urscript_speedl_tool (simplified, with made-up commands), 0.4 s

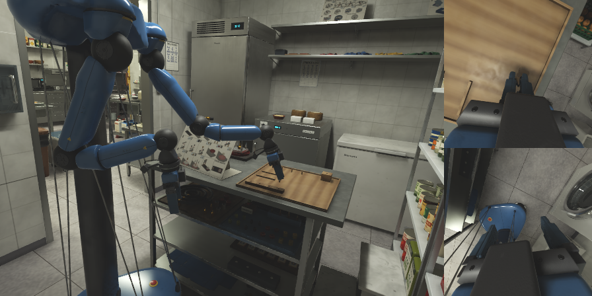R -138 420 797, 15 99 0, 7 -1 -100, 94. L 308 439 1151, 39 91 -13, -32 1 -95, 14. Base. Camera 1383, 1 26 96, 100 -5 0

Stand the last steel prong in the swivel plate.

right: speedl(in_tool([0.000, 0.000, 0.000, 0.00, 0.00, 0.00]), a=5)
right: rq_move(0)
left: speedl(in_tool([0.036, -0.194, -0.136, 0.11, 0.01, -0.24]), a=5)
left: rq_move(255)
set_base([0.000, 0.000, 0.000])
